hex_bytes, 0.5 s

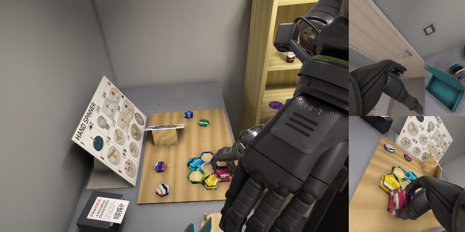R 110 710 567, 0 100 0, -87 0 50, 42, tips 13 11 105, 20 65 105, 5 65 105, -8 36 47, -18 35 43. L 71 230 144, 0 100 0, 82 0 57, 81, tips 13 10 103, 18 -89 104, 3 -90 105, -11 -90 102, -24 -88 86. Base. Camera 749, -6 61 79, 100 10 0

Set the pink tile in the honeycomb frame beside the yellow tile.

7FC80684C800800800AA47F680F7F5800800800800800800800800800800800800800800800800800800000800800800800800800800800800800800800800800800800800800
